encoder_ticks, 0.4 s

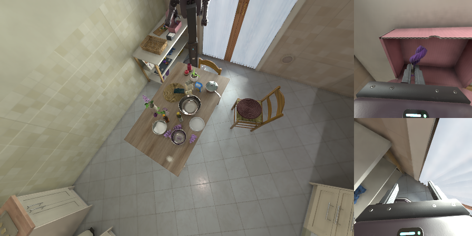R joints -32 -7 4 125 -6 -61 -7, 401 -214 147, 53 5 -85, 9 -100 0, 80. L joints -1 30 -14 101 -44 -70 -66, 475 270 104, 34 15 -93, -73 66 -16, 8. Torso joints 911. Base. Camera -2033 103 1544, 36 14 -92, -4 -99 -16
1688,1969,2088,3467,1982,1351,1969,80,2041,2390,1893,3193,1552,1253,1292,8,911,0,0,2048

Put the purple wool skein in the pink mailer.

1688,1969,2088,3468,1982,1351,1969,80,2087,2453,1716,3083,1745,1363,1262,7,911,0,0,2048
